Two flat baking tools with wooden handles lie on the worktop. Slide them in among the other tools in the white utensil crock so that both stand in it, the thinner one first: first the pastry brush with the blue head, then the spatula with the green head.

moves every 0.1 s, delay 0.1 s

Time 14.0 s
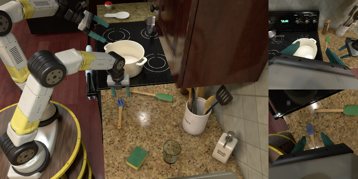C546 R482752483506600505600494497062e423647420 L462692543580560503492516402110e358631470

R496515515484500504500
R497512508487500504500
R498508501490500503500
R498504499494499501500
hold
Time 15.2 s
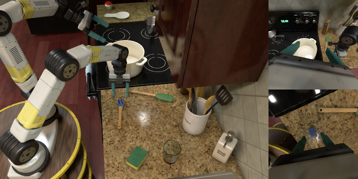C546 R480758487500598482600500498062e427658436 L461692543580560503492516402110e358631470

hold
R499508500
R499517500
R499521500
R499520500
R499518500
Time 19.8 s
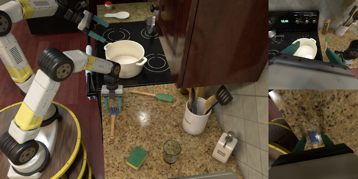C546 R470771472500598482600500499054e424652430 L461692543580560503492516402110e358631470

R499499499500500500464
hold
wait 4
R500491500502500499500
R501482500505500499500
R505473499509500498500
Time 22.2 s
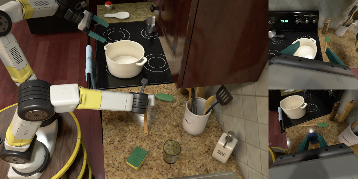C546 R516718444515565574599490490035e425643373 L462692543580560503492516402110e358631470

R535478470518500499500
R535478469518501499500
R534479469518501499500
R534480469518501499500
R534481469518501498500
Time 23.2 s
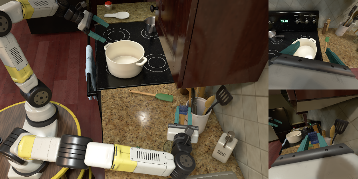C546 R553697410519502598598495481035e454680349 L462692543580560503492516402110e358631470

R524489477519501499500
R521491480519502500500
R518493484518502500500
R515493487518502500500
R511495491518502500500
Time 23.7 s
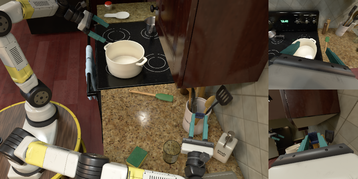C546 R565692398521468592597500478035e464703348 L462692543580560503492516402110e358631470

R507497494516501500500
R503498497512501500500
R500499499508501500500
R499498500
hold
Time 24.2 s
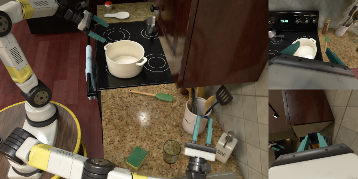C546 R568692396523451584597505476035e465710348 L461692543580560503492516402110e358631470

hold
hold
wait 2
R497499501
R497499502
hold
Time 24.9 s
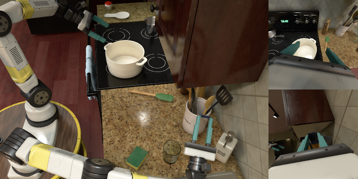C546 R567692397523451584597505476035e465709348 L462692543580560503492516402110e358631470

hold
hold
R499500508
R501502516499500500500
R502505522498499500500
R502509524496500501500
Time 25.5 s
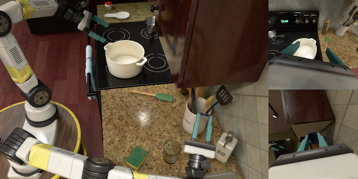C546 R568692402523452585597505477035e466710350 L462692543580560503492516402110e358631470

R502513525495501501500
R502516523494501501500
R502518523493501501500
R502519523492502500500
R501520522492503499500
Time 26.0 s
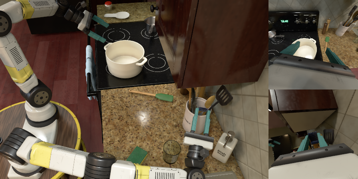C546 R571701415525462589597504475035e467708354 L462692543580560503492516402110e358631470

R500521522491503499500
R499521521491503500500
R499522519491504500500
R500522517490504499500
R500521515491503499500
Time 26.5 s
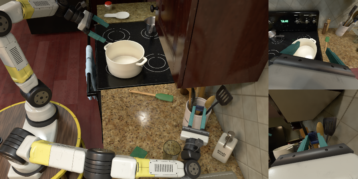C546 R572714426531477592595498468035e467703356 L462692543580560503492516402110e358631470

R500518512492502500500
R500516509493502500500
R500513507494502500500
R500510505496502500500
R499507504497502500500
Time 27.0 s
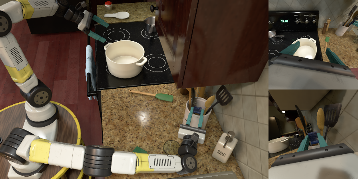C546 R573724432534490593593493465035e467700357 L462692543580560503492516402110e358631470

R499505502498501500500
R499502501
hold
hold
R499499499
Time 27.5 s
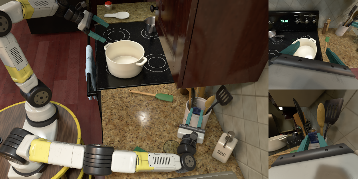C546 R573726433536492593593492464035e467700357 L462692543580560503492516402110e358631470

R499499499500500500510
R499499500500500500509
hold
hold
hold
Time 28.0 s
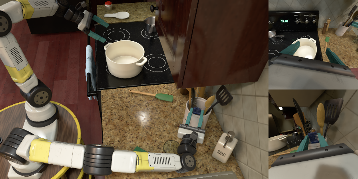C546 R573726433536492593593492464044e467700358 L462692543580560503492516402110e358631470

hold
R498499498 L500501499500500500468
R495497490 L506508495500501502500
R491494481 L513517490501502505500
R489491470 L523525485502502506500
R489489461500500500540 L530530482501501506500
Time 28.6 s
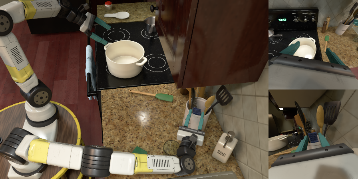C546 R570724427536492593593492464044e464697352 L466697540577564502489517402096e361630472

R492489458500500500540 L533532480501501507500
R497489461500500500540 L534533480501501507500
R500492470500500500540 L535532479500501506500
R501495480500499500540 L535531479500500506500
R501497491500499500539 L535531480501500507500
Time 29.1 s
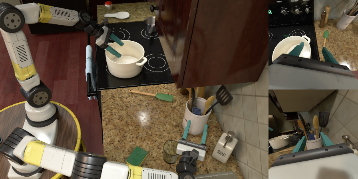C546 R568720407536492593593493463082e460696346 L486716528568573502485516402078e374631482

R500498498 L536530480501501507500
L536530480500501507500
L536529479500500508500
L536529479500500509500
L536529479500500509500
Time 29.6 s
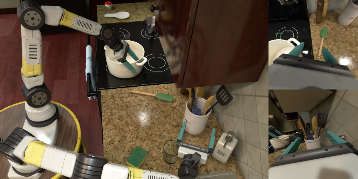C546 R569719406536492593593493464110e460696346 L507733516556583502481514403078e397636492

R498499500 L537528480500500509500
L537528480500500510500
L536528480500500512500
L536527479500500513500
L535525480500500514500e559539494
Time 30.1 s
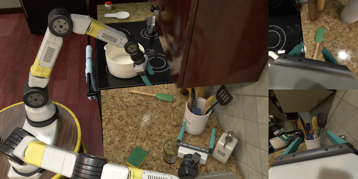C546 R569719406536492593593493464110e460696346 L528749504537593501478510403078e427649490

L533523482499500516500
L526519486499501517500
L518514489499501517500
L509507494499500513500
L503503498500500508500
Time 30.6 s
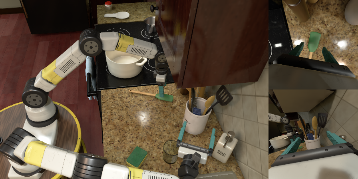C546 R569719406536492593593493464110e460696346 L542760496506600500475501403078e453674486

L500500500500500504500
hold
hold
hold
hold
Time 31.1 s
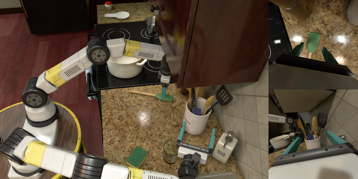C546 R569719406535492593593493464110e460696346 L543761495500600500475500403078e456677485

hold
L498499501
hold
L498499501
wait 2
L499508501500501500500
L498517501
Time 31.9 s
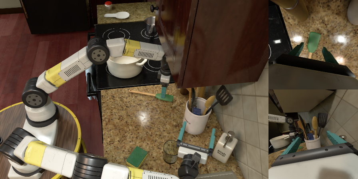C546 R569719406535492593593493464110e460696346 L543762496500600500475500403078e456677485

L498520501500501500500
L498519501500501500500
L499518501
L499514500
L499507500
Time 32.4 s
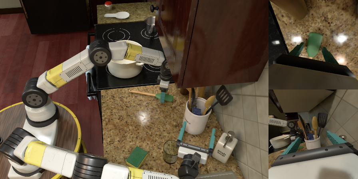C546 R569719406535492593593493464110e460696346 L543773496500600500474500403078e458681486

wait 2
L498499500500500500460
L498499500500500500460
L498499500500500500460
L499499500500500500460
L499499500500500500460
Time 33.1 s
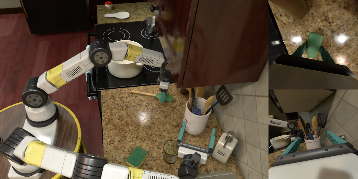C546 R569719406535492593593493464110e460696346 L543773496500600500474500403043e458681486

L499499500500501500490
L498499501500501500490
L498500501500500499490
L499499500500499499490
L499500500500500500490
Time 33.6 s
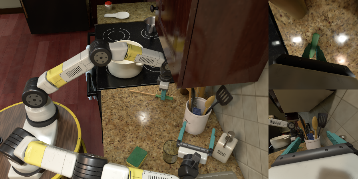C546 R569719406535492593593493464110e460696346 L543773496500600500473500404027e458680486

hold
L499499500500500500500
hold
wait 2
L497491500500500498500
L495482499501499495500
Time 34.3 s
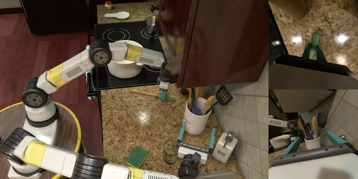C546 R569719406535492593593493464110e460696346 L543773496500600500473500404023e457679486

L494472496503499490500
L493467493505500485500
L492464491504500483500
L491465488503500483500e464460486
L491465487503500483500e464464479
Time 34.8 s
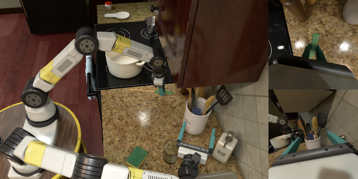C546 R569719406535492593593493464110e460696346 L540756493525597506476512404023e438655481

L491464485503501483500e464468477
L491464484502501483500e464472478
L491465482502501482500e464476480
L491465481501502482500e465480482
L491465480500502483500e467483484
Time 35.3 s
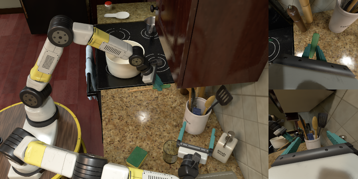C546 R569719406535492593593493464110e460696346 L535737483556582508480523405023e416639470

L492465479500502483500e469486486
L492466478500502482500e471489487
L492467478499502482500
L493467478498502482500
L494468478498503482500e481495504
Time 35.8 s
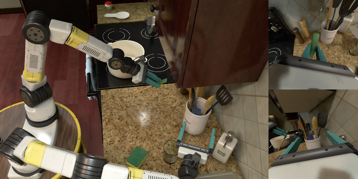C546 R569719406535492593593493464110e460697346 L531718472581559504485528405023e398632464

L495470478498503482500e485497513
L495471480497502482500e490498513
L496471479496502482500
L497473480496502483500
L499475482496502483500
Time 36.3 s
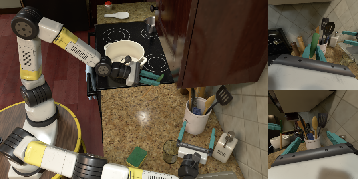C546 R569719406535492593593493464110e460697346 L529702460596528498491526404023e392631470

L500477483495502482500
L501478484495503482500
L502480486495502482500
L503481488494501483500
L503483489494501483500
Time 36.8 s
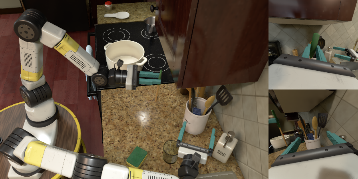C546 R569719406536492593593493464110e460696346 L530691451600495493494519402023e400633463

L504485491493501482500e533512480
L506487493493501482500e539515491
L508488496493500483500e540517501
L508490498493500484500e539518505
L507492500494500486500e537518506
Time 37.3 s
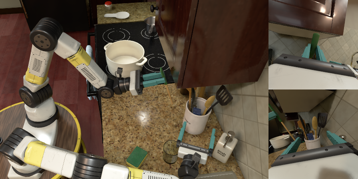C546 R569719405536492593593493464110e460696346 L534684446593464495497506400023e418640460

L505494501495500490500e528515505
L502496501497500493500e518511503
R498499501
hold
L499499501
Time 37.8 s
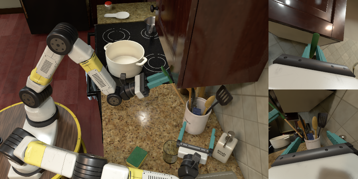C546 R569719405536492593593493464110e460696346 L536682446587451498498500400023e426644461

hold
L500500501
L506500500499499500500e508505503
L514501500499498500500e513508506
L520505500500497501500e516511506
L523508499500498502500e519513506
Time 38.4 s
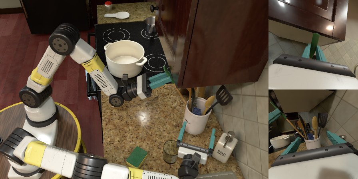C546 R569719405536492593593493464110e460696346 L540682446587451500500499400023e428646462

L521513499500498502500e521515507
L518519499500498502500e523518508
L514522499500498501490e525521509
L511525498500498500490e525523506
L510527498500499501490
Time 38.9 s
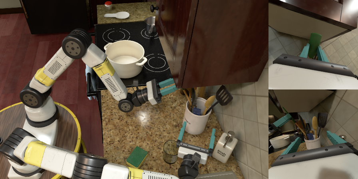C546 R569719405536492593593493464110e460696346 L552693445589454504505500400037e442657467

L510527499500499502490
L510528500500499503490e520522504
L511528501500499503490e519522508
L511525502500500504490
L509523502500501505490
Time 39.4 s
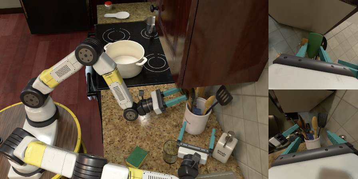C546 R569719406536492593593493464110e460696346 L559709444591458506507500400049e452667468

L508520503500501505490
L508518504500501505490e507511507
L505515503499501504490e506510511
L502511503499501503500e505509510
L501508502500501502500e504507506
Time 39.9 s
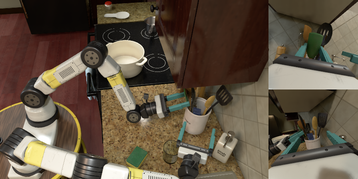C546 R569719406536492593593493464110e460696346 L563719445594466505505500400052e455672472

L501505501500500501500
L500502502500500501500
hold
hold
L499502501
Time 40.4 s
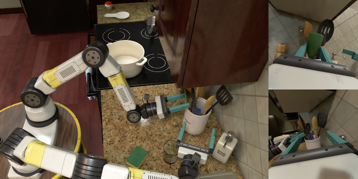C546 R569719406535492593593493464110e460696346 L564721445595468504504500400052e455672473

L499502501500500501512
hold
hold
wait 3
L497498501
L489496500
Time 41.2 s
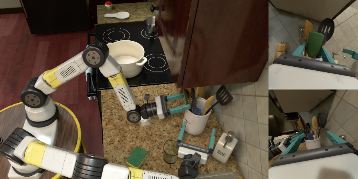C546 R569719406535492593593493464110e460696346 L564721445595468504504500400064e455672473

L479494500
L467491501
L459489503500500500540
L457488507500500499540
L460489511500500499540
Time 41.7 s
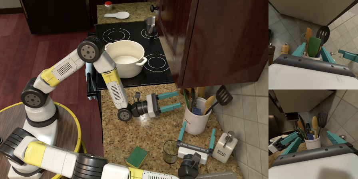C546 R569719405535492593593493464110e460696346 L548717446595469504504500400064e447663475

L470492512500500500540e488487503
L481495510500499500519
L491497505
hold
hold
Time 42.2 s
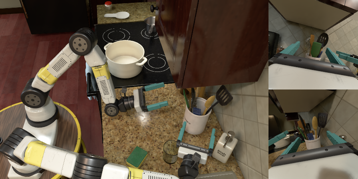C546 R569719406535492593593493464110e460696346 L537715451595469505505501400110e443658477

hold
L498499501
hold
hold
hold
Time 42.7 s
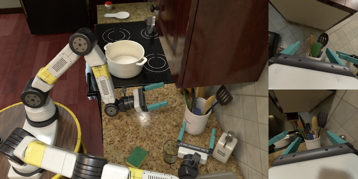C546 R569719406535492593593493464110e460696346 L537715451595468505505500400110e443658477

hold
hold
hold
hold
hold
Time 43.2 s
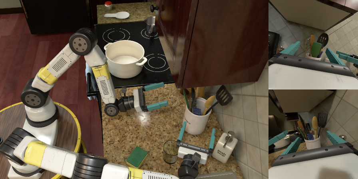C546 R569719406535492593593493464110e460696346 L537715451595468505505500400110e443658477

done
